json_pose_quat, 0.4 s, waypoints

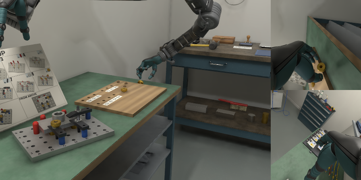R 634 -48 370, 0 0 -100, 100 0 0, 96, tips 15 -12 123, 21 106 124, 4 106 125, -13 107 122. L -246 113 46, 72 -17 -67, 24 97 1, 44, tips 15 -17 124, 24 -76 125, 6 -77 126, -10 -40 66. Base. Camera 1220 391 471, -92 -21 -32, -22 97 1
{"right": {"position": [0.634, -0.048, 0.370], "rotation": [0.000, 0.707, 0.707, 0.000], "gripper": 0.096, "thumb": [0.015, -0.012, 0.123], "index": [0.021, 0.106, 0.124], "middle": [0.004, 0.106, 0.125], "ring": [-0.013, 0.107, 0.122]}, "left": {"position": [-0.246, 0.113, 0.046], "rotation": [0.404, 0.113, 0.907, -0.042], "gripper": 0.044, "thumb": [0.015, -0.017, 0.124], "index": [0.024, -0.076, 0.125], "middle": [0.006, -0.077, 0.126], "ring": [-0.010, -0.040, 0.066]}, "base": [0.000, 0.000, 0.000]}

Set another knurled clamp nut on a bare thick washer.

{"left": {"position": [-0.235, 0.101, 0.033], "rotation": [0.403, 0.113, 0.907, -0.042], "gripper": 0.045, "middle": [0.006, -0.077, 0.125], "ring": [-0.010, -0.041, 0.066]}}
